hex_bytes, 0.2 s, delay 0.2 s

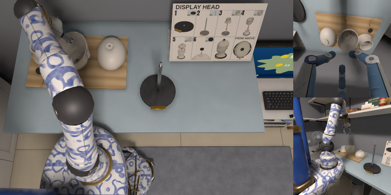R -325 854 545, 4 96 27, -90 -9 43, 40, tips 0 -28 147, 25 14 146, -24 14 147. Base. Camera 1213, 0 94 33, 100 0 0

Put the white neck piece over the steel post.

8279399797FE7C64E4B76800800800800800800800800800800800800
